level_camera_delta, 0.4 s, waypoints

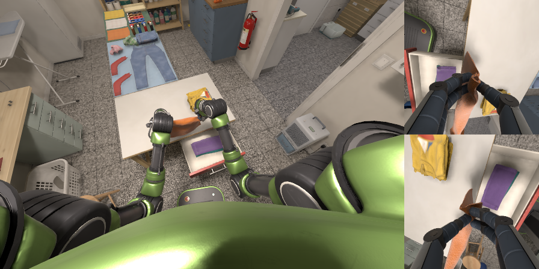R -13 666 461, -11 97 22, 66 24 -72, 0, tips 0 -9 144, 12 4 146, -12 4 145. L -200 667 400, -4 97 24, -44 -23 87, 0, tips 0 10 146, 12 -7 147, -12 -6 147. Base. Head -9 63. Camera 1743, 0 89 45, 100 0 0

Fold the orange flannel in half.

R458499507500497500500t500524485i500479489m500484491 L458500508501498500500t500471483i500523488m500523487 B500500500
